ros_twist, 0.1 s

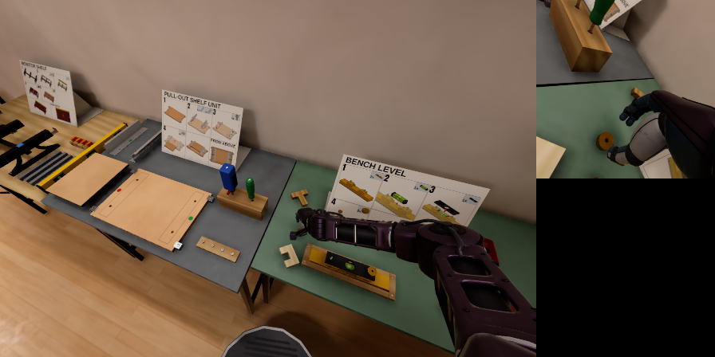R 505 -63 883, 0 0 -100, 96 28 0, 40, tips 13 13 105, 20 65 106, 5 65 105, -8 33 55, -18 33 50. Base. Camera 128 8 1586, 64 8 -77, 13 -99 0

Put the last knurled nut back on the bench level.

twist: {linear: {x: -0.003, y: -0.001, z: -0.122}, angular: {x: 0.00, y: 0.00, z: 0.00}}
gripper: {position: 0.040}
thumb: {thumb_x: 0.000, thumb_y: 0.000, thumb_z: 0.000}
index: {index_x: 0.000, index_y: 0.000, index_z: 0.000}
middle: {middle_x: 0.000, middle_y: 0.000, middle_z: 0.000}
ring: {ring_x: 0.000, ring_y: 0.000, ring_z: 0.000}
little: {little_x: 0.000, little_y: 0.000, little_z: 0.000}
cmd_vel: {linear: {x: 0.000, y: 0.000}, angular: {z: 0.00}}
